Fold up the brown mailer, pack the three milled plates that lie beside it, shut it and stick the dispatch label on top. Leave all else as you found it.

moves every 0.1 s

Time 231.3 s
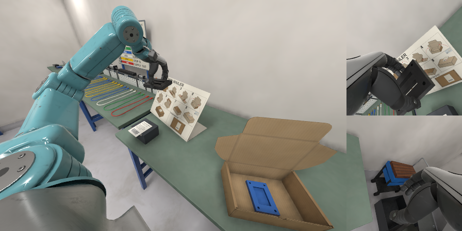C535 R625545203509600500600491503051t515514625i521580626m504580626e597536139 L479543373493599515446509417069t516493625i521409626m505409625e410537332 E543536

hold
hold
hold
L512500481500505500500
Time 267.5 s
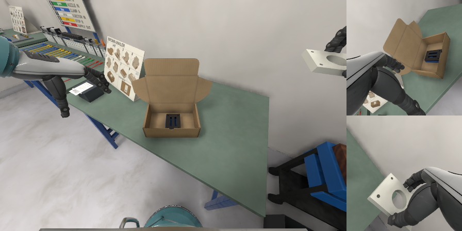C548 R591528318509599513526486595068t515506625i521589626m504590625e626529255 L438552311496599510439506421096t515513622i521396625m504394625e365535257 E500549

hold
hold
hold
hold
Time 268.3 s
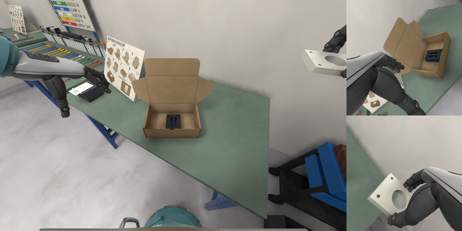C548 R589529318508599513522486597068t515506625i521589626m504590625e626530254 L438552310497599510439506421096t515511623i521398625m504395625e365535257 E500549

R471520512499482499500 Lt500485501i500510500m500512500
R471519511499481500500 Lm500512500
R472518511499481500500 Li500503498m500512500
R472519511499481500500 L500500501500499499500t500496499i500506499m500512500
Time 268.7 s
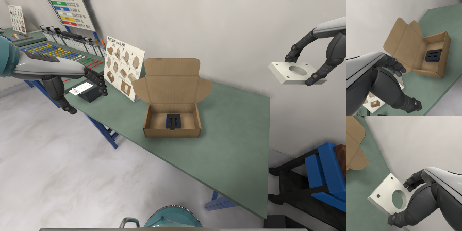C548 R577537323506599513495488599068t515506625i521589626m504590625e625532258 L438552310497599510439506421071t515496625i521409626m504410625e365535257 E500549

R471519512499481500500t501538493i500474497m500486499 L498504508498497495500t500491500i500510500m500512500
R471519511499481500500 L497507515497494491500t500488500i500511500m500512500
R471519511499481499500 L496509518496493489500t500490500i500511500m500512500
R472519512499482499500 L497509518497493488500t500490500i500511500m500505500
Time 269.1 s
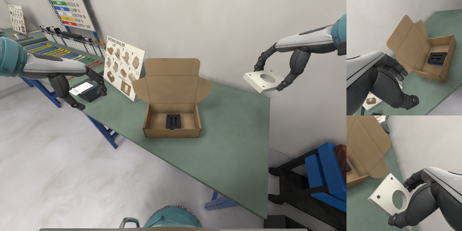C548 R565546328504599512467490594068t513505624i522589625m504590625e623536263 L437554315507600506445509417047t515485625i521421626m504426625e365537256 E500549

R471519512499482500500 L497509518497492488500t500491500i500505500m500505500
R470519511499481500500t504537494i499476498e491507516 L496509518496492488500t500497500i500506500
R470519510499481499500 L496509518496492488500t500496500
R469519509499482499500 L496509518497492488500t500497499i500504499
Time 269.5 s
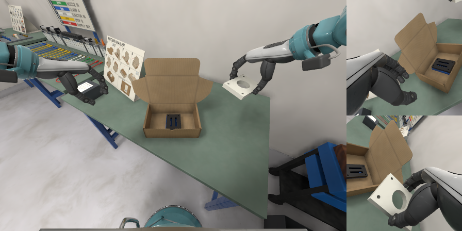C548 R552554333502599511443492582068t514505625i521589625m504589625e619539270 L436558323524597502457512411033t515478625i521430626m505431625e364539254 E500549

R468520509499482499500 L497508518497493489500t501488497i500508498m500504499
R467520508499481499500 L497509518497493489500t500499500i501500500m499500500
R466521507499481499500 L497509518496492488500m500499500
R465521507500482499500 L497509518496492488500i500496501
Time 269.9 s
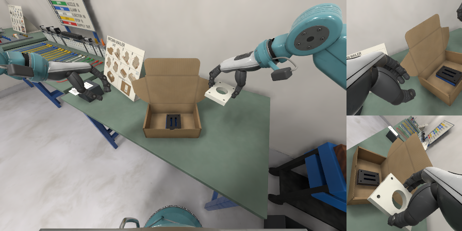C548 R538563336501600509422495563068t514505625i521589625m504589625e611543280 L436561331540592500469514406027t515474624i521432625m504432625e364541254 E500549

R463522506500482499500 L497509517497492488500m500499500
R462522505500481499500 L497510517497493489500
R461522504500481499500 L496509518497493489500
R461522504500482499500e471508519 L497509518497492488500
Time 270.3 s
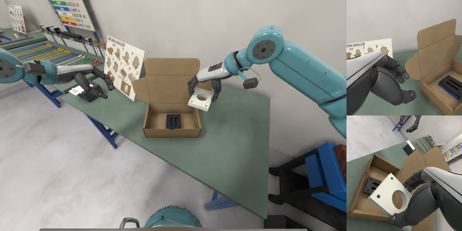C548 R522572339500600509408496539068t514505625i521589625m504589625e600549289 L435565338555584501482513402030t515475624i521431625m504431625e365544255 E500549

R462523504500482498500e469507519 L497510517496492488500
R462523504500482498500e467508518 L497510517496492488500
R463526505500483499500 L497510517497492488500
R467528506500485499500 L497509518497492488500
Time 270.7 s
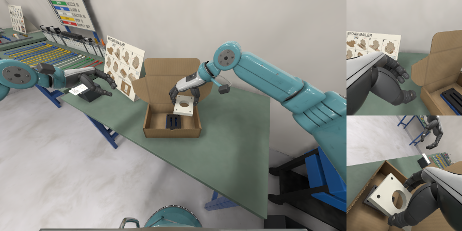C548 R506583341500600509401499514068t514505625i521589625m504589625e586552296 L434568346569573504496509401030t515475624i521431625m504431625e365547256 E500549

R474532505500488499500 L498509517496493489500
R481534505501492499500 L498510517496493489500
R489535506501496500500 L500511519497492488500e505506508
R493535506 L503512521497492489500
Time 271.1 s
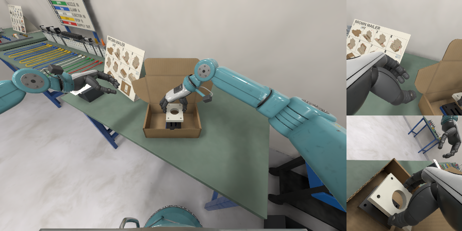C548 R497597343500600509400500501068t514505625i521589625m504589625e576559298 L434572354580560508507503400030t515475624i521431625m504431625e367551260 E500549

R495535506 L509511521498494492500
R496534506500500500500 L515511520498496495500
R498526504 L520509519
R500516501 L520507517
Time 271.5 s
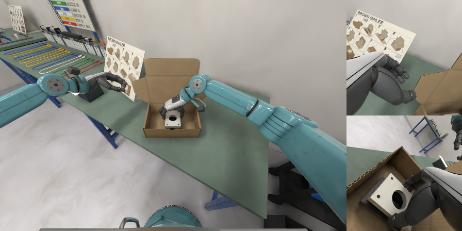C548 R495611345500600508400500500068t514505625i521589625m504589625e573565297 L440577363584553511513499401030t515475624i521431625m504431625e372555267 E500549

R500507500t504537494m500487499 L512504510
L504502503
hold
hold
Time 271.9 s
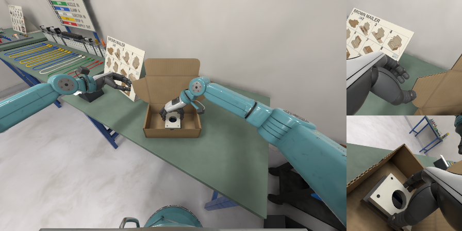C548 R495613346500600509400500500068t515505625i521589625m504589626e572566297 L443578365584553511514499401030t515475624i521431625m504431625e375556270 E500549

hold
hold
L499500500
hold
L499500500
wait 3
R500502500 L509500500t500494500i500505500m500505500
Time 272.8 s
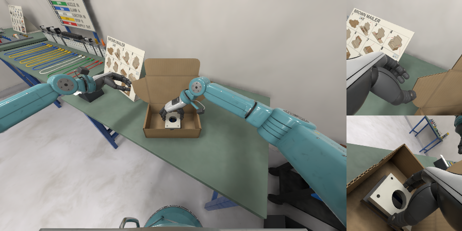C548 R495613346500600509400500500068t515505625i521589625m504589626e572566297 L443578365584553511514499401030t515475624i521431625m504431625e374556270 E500549

R500503500 L518499500
R500504500 L523499500i500506500m500505500
R500506500 L521500500t500496500i500505500m500505500
L513500500t500496500i500505500m500505500
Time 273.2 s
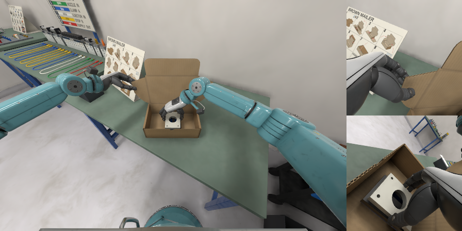C548 R495613346500600509400500500068t515505625i521589625m504589626e572567297 L451578365584553511514500401017t515469624i521437626m504437625e377556273 E500549

Lt500496500i500506500m500505500
L501501501t500495500i500506500m500505500
Lt500495500i500506500m500505500
Lt500495500i500506500m500505500
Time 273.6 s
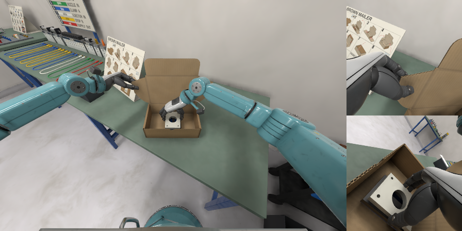C548 R495613346500600509400500500068t515505625i521589625m504589626e572567297 L452578365584553511514499401005t516464625i521444626m504443625e377556274 E500549

Lt500495500i500506500m500505500
Lt500495500m500503500
Lt501487495i499510496m500504498
Lt503473487i498518491m501508495
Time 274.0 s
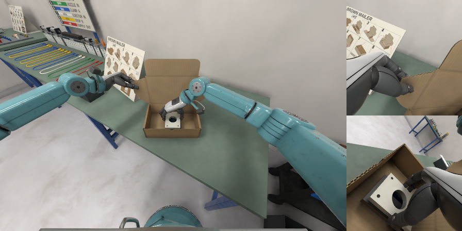C548 R495613346500600509400500500068t515505625i521589625m504589626e572567297 L452578365584553511514499401000t515461625i521448626m504446626e377556274 E500549

Lt505463479i498525486m501512493
Lt505465480m501512493
Lt505464480i496525487m500513493
Lt505465480i497525486
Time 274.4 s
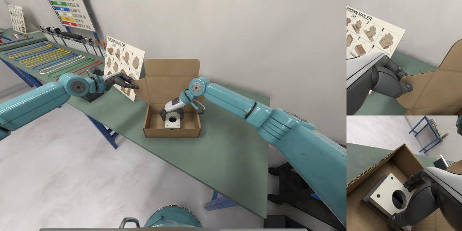C548 R495613346500600509400500500068t515505625i521589625m504589626e572567297 L452578365584553511514500401000t515459624i521449626m502447625e377557274 E500549

hold
hold
L500501494499493500500
L502502487499487500500
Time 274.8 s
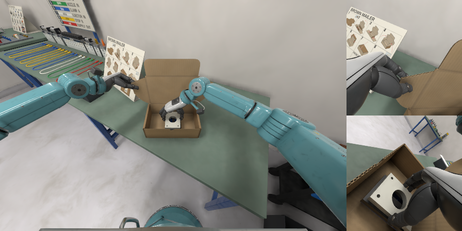C548 R495613346500600509400500500068t515505625i521589625m504589626e572567297 L453578364583554517520499402000t515460624i521449625m501447625e376556273 E500549

L504501483499484500500
L506501485500484500500e498511492
L508500486500483499500e502513497
L511500486500483499500
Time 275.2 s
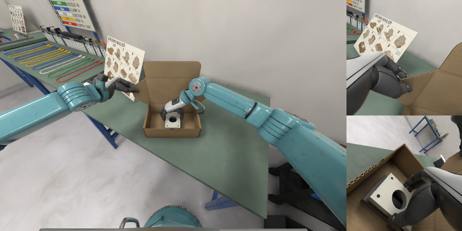C548 R495613346500600509400500500069t515505625i521588625m504589626e572566297 L454578358576554537544499410000t514460624i521449625m501447625e375560269 E500549

L514499487500484499500
Rt502537494 L515499489500486499500
L511498494500491499500
hold
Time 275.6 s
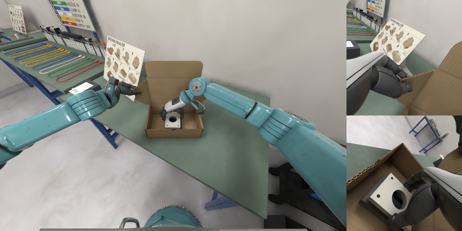C548 R495613346500600509400500500069t515505625i521588625m504589626e572566297 L457578355569553550559499419000t514460624i521449625m501447625e379566271 E500549

hold
L504499499
Lt506464480m504513492
R501508500
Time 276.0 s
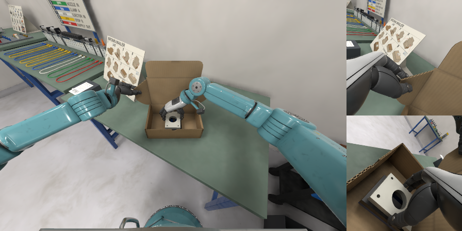C548 R495613346500600509400500500069t515505625i521588625m504589626e572566297 L457578355569553550559499419000t514460624i521449625m501447625e379566271 E500549

R501512500
R501513499
R501513499
hold
hold
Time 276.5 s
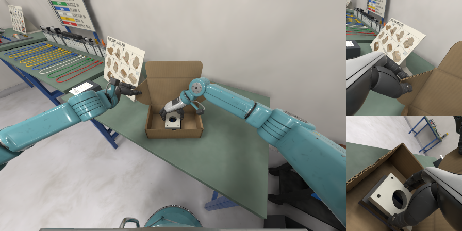C548 R495613346499600509400499501069t515504624i521588625m504588625e572567297 L457578355569553550559499419000t514460624i521449625m501447624e379566271 E500549

Rt502536495i499478498m500489498 L508498493500498501500t503480492i498513494m503507496
L513497487501496501500t499500500i500501500m500501500
L518497485501495500500t500501500i501500500m499499500
L520497486500494500500t500501500i501500500m499498500
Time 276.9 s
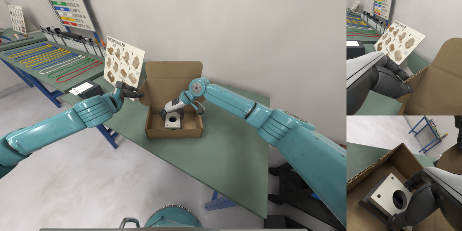C548 R495614346499600509400499500069t514504624i521588625m504588625e572567297 L461577350564553556565500424002t514462624i522443627m501446625e382569273 E500549

L522499487499493500500t500501500i500501499m499498500
L524500489500492500500t500502500i500502498m500497500e527511519
Rt503535495 L525500492500492500500t501508499i500497497m500492500
L526499494500493500500t501514499i500489497m500487500
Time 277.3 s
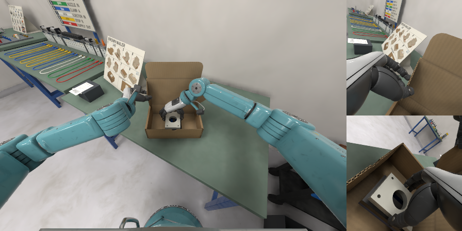C548 R495614346499600509400499501069t514504624i521588625m504588625e572567297 L469577346557552564574500433017t515469624i521433627m501440625e393574280 E500549

L523500497499495500500t501520498i500487495m501484500
Rt503534496i500479499 L518501500499497501500t500516500i499487496m502485501
Ri500480499 L511501501t500507500i499492497m503490500
L504501501
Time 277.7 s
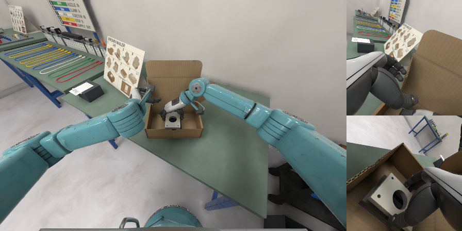C548 R495614346499600509400499501069t514504624i521588625m504588625e572567297 L475577346554553566578500437051t515485624i520416622m503423625e402577285 E500549

L495502501499503500500i500501501
L486502500500506500500i501504501
L480502502500509500500i501505502
L478501505500512500500i500505502e462484480
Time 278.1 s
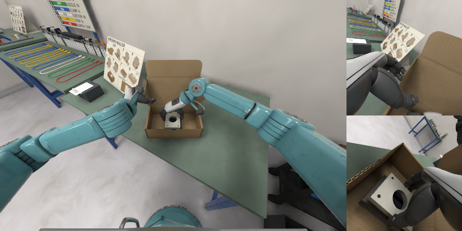C548 R495614346499600509400499501069t514504624i521588625m504588625e572567297 L469577346560553560571500430049t515484624i521419624m504422625e394576281 E500549

L478501508499514500500i500505502e461479477
L476500509499515500500i500504501e462477474
L470501501500516500500e459474465
L464502493500516500500i500501500
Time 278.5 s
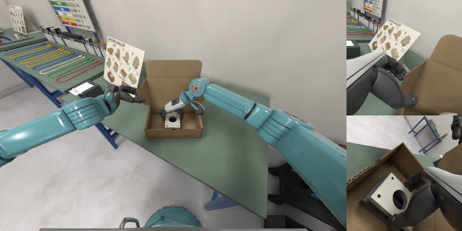C548 R495614346499600509400499501069t515504624i521588625m504588625e572567297 L458578346571553546554500416047t515484624i521423625m504422625e377566269 E500549

L466503495500517500500
L471503502499517500500i500499500
L478502512499518500500
L483500519500517500500
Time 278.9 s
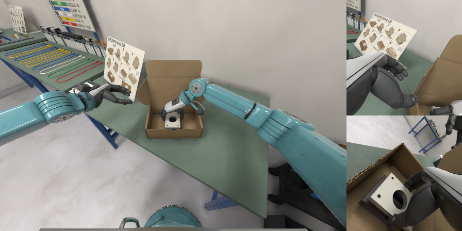C548 R495614346499600509400499501069t514504624i521588625m504588625e572567297 L447578347580554526531500405047t515484624i521423625m504422625e367555258 E500549

L486499521500515499500
L488500520500513500500
L489500520500513500500
L489501522500514500500
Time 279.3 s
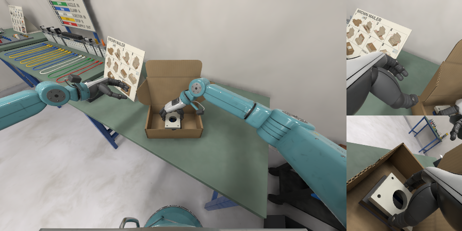C548 R495614346499600509400499501069t515504624i521588625m504588625e572567297 L442578355584553509511499401047t515484624i521423625m504422625e368550262 E500549

L490500520500514500500
L495500511501509500500
hold
hold
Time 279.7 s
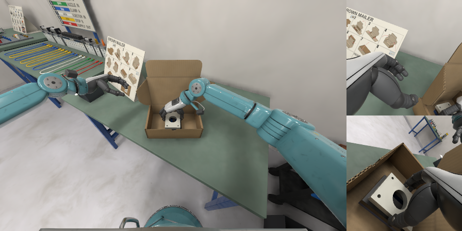C548 R495614346499600509400499501069t515504624i521588625m504588625e572567297 L440578359585553501501500400047t515484624i521423625m504422625e372554267 E500549

hold
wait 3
L501502502
hold
hold
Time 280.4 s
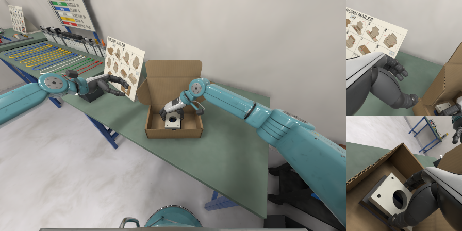C548 R495614346499600509400499501069t515504624i521588625m504588625e572567297 L440578359585553501501501400047t515484624i521423625m504422625e372554267 E500549

hold
L514501508
L528501513
L535501511
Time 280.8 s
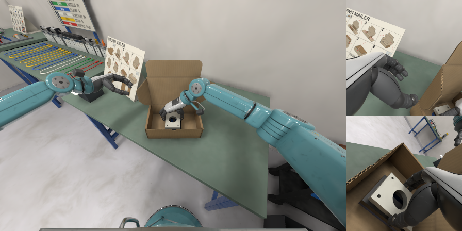C548 R495614346499600509400499501069t515504624i521588625m504588625e572567297 L446578361585553501501500400047t515484624i521423625m504422625e374554271 E500549

L533500505
L530500500
L528500497e506495509
L525501496e505494508
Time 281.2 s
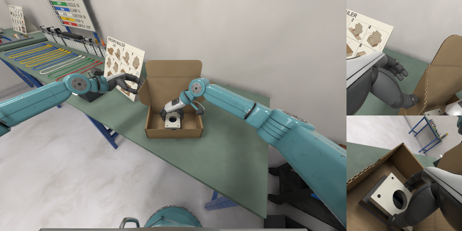C548 R495614346499600509400499501069t515504624i521588625m504588625e572567297 L459578362585553501501500400047t515484624i521423625m504422625e378553276 E500549

L523501496e505496508
L523501498e507498509
L521502499t501499501e507499508
L514501500
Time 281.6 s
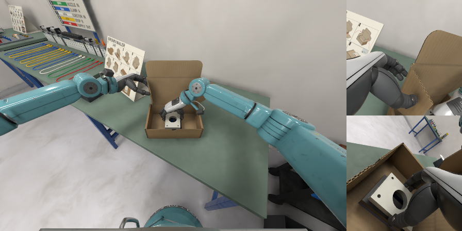C548 R495614346499600509400499500069t515504624i521588625m504588625e572567297 L468578360585553501501501400047t514484624i521423625m504422625e381552280 E500549

L506501500500500499500
hold
L499501502500500500500t502500500
hold
